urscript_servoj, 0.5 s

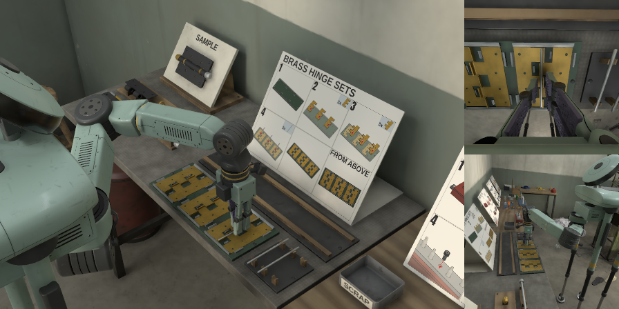R joints -60 101 76 128 73 94 -68, 590 -34 33, 0 0 -100, -2 -100 0, 14. Torso joints 569. Camera -57 -908 1025, 48 65 -59, 78 -62 -5
servoj([-1.0545, 1.7630, 1.3321, 2.2254, 1.2753, 1.6375, -1.1879])
rq_move(225)
set_torso([0.569])

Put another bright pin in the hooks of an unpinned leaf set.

servoj([-0.9432, 1.8275, 1.2898, 2.1802, 1.2021, 1.6448, -1.2712])
